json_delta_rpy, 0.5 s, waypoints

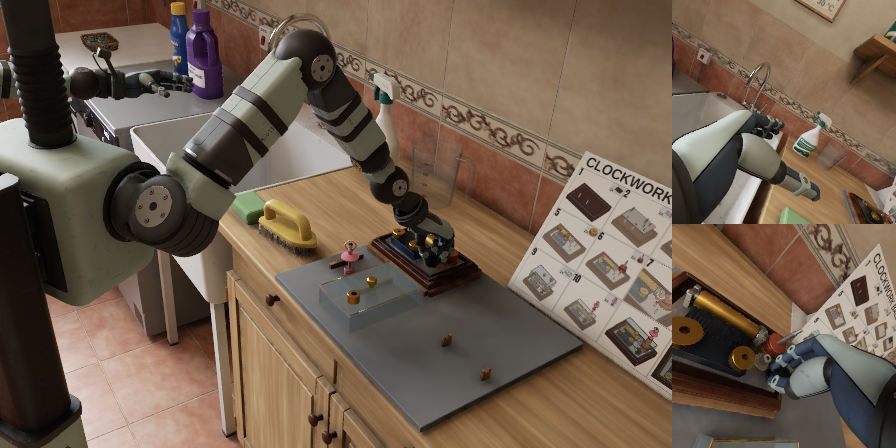R 502 -454 66, 2 -2 -100, 64 -77 3, 4, tips 13 30 104, 20 46 105, 5 47 105, -9 36 47. L 534 202 271, 19 -97 -15, -98 -19 0, 81, tips 13 10 103, 18 -89 104, 3 -89 105, -11 -90 102. Base. Camera -514 -808 761, 75 42 -51, 50 -86 3

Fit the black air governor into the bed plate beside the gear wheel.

{"right": {"position": {"x": 0.1, "y": 0.4, "z": -8.7}, "grip": 0.00, "thumb": {"thumb_x": 0.4, "thumb_y": 6.6, "thumb_z": -2.0}, "index": {"index_x": -0.9, "index_y": -4.4, "index_z": -1.5}, "middle": {"middle_x": 0.0, "middle_y": -3.1, "middle_z": -1.5}, "ring": {"ring_x": 0.0, "ring_y": -0.4, "ring_z": 0.7}}, "left": {"position": {"x": -0.1, "y": 0.0, "z": 0.1}, "rotation": {"roll": -0.1, "pitch": -0.1, "yaw": 0.0}}}
